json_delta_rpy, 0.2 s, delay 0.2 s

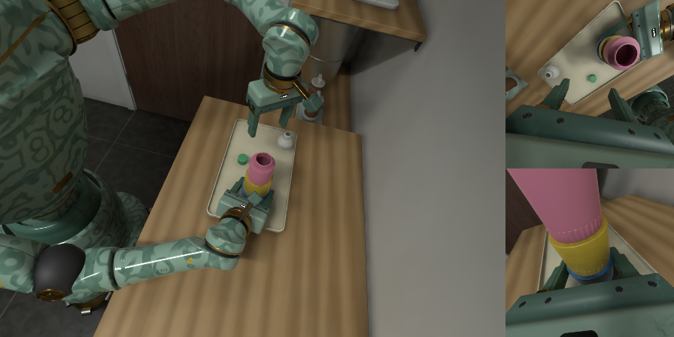R 605 167 38, 6 93 -36, 100 -6 1, 72. L 583 244 189, 1 -1 -100, -66 -75 0, 73. Base. Camera 637 -190 643, -8 56 -82, 93 34 14

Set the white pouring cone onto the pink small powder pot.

{"right": {"grip": 0.57}, "left": {"position": {"x": 3.0, "y": 23.7, "z": -10.3}, "rotation": {"roll": -0.2, "pitch": 0.6, "yaw": 24.8}, "grip": 0.35}}
